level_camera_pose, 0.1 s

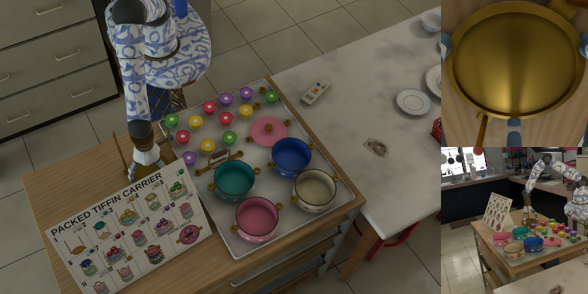R -250 1401 828, 0 100 0, 6 0 -100, 132, tips 0 -75 148, 64 38 148, -63 36 149. Base. Camera 1419, -1 84 55, 100 1 0
R438850457500600500506500400132t500500500i500500500m500500500 B500500500

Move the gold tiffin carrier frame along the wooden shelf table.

R438850457500600500506500400118t500506501i491494503m509495502
